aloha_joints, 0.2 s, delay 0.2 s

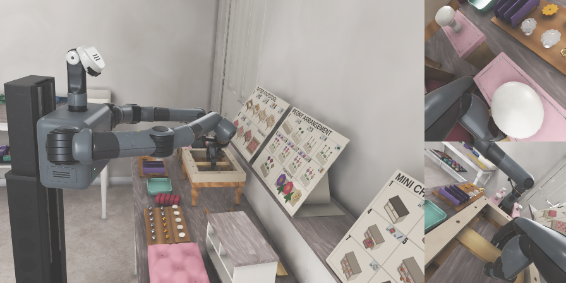R joints 95 0 -70 47 117 -62 -46, 527 286 137, -3 5 -100, -25 97 6, 31, tips 17 21 124, 26 69 125, 6 70 125, -14 43 56. L joints 6 78 -3 74 85 -90 -92, 414 671 31, -9 48 -87, -18 85 49, 46, tips 17 -15 124, 26 -78 125, 6 -78 125, -13 -40 67. Torso joints 561. Base. Camera 544 -1285 759, -1 95 -32, 100 4 8
[0.110, 1.364, -0.050, 1.295, 1.490, -1.565, -1.600, 0.48, 0.017, -0.015, 0.124, 0.026, -0.078, 0.125, 0.006, -0.078, 0.125, -0.013, -0.040, 0.067, 1.666, -0.009, -1.217, 0.818, 2.033, -1.076, -0.801, 0.33, 0.017, 0.021, 0.124, 0.026, 0.069, 0.125, 0.006, 0.070, 0.125, -0.014, 0.043, 0.056, 0.561, 0.000, 0.000, 0.000]

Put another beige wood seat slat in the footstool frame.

[0.110, 1.363, -0.050, 1.295, 1.489, -1.564, -1.600, 0.54, 0.017, -0.012, 0.124, 0.026, -0.080, 0.125, 0.006, -0.080, 0.125, -0.013, -0.041, 0.067, 1.667, -0.010, -1.216, 0.816, 2.034, -1.077, -0.801, 0.39, 0.017, 0.018, 0.124, 0.026, 0.072, 0.125, 0.006, 0.073, 0.125, -0.013, 0.043, 0.056, 0.561, 0.000, 0.000, 0.000]
